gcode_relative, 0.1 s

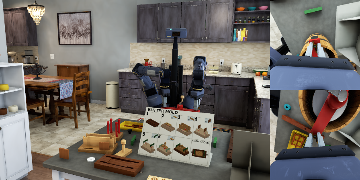R 533 -4 237, 0 1 -100, 92 39 0, 16. L 568 221 238, 0 0 -100, 92 -38 0, 16. Base. Camera 2261 247 669, -95 -26 -18, -26 97 0

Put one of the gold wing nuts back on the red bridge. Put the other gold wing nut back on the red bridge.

T1 G91 G1 X0.0 Y0.0 Z0.0 A0.0 B0.0 C-11.8 S0.0
T2 G91 G1 X0.2 Y0.5 Z-0.1 A0.0 B-0.1 C-12.2 S0.0
